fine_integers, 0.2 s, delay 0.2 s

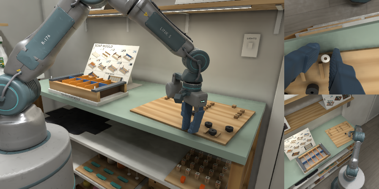R 289 -519 22, 4 4 -100, 68 73 5, 24. Base. Camera -398 -600 359, 89 34 -30, 35 -94 1
28894,-51882,2228,11418,29008,777,2383,0,0,0

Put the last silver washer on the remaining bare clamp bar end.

28301,-52531,2181,11419,29002,769,2383,-1,7,1
